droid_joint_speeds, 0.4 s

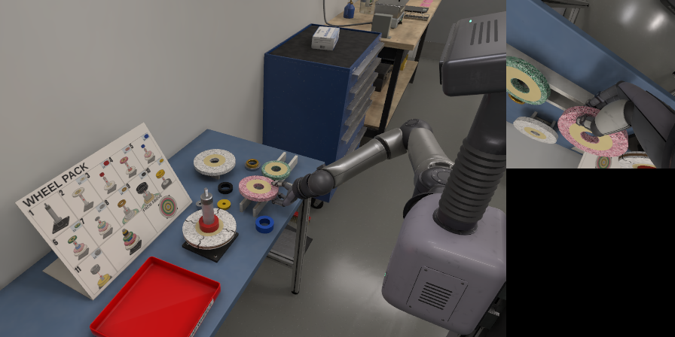R joints 88 77 67 125 21 55 98, 513 -281 66, 96 -28 -8, -3 16 -99, 7, tips 13 28 104, 17 47 105, 3 48 104, -10 49 102. Torso joints 726. Base. Camera 140 557 806, 38 -71 -59, -88 -47 0

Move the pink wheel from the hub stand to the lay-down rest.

[0.11, -0.10, -0.02, -0.14, 0.60, 0.04, -0.41, 1.00, 0.000, 0.000, 0.000, -0.002, -0.003, -0.002, -0.001, 0.001, 0.002, 0.000, 0.000, 0.000, 0.000, 0.000, 0.000, 0.000]
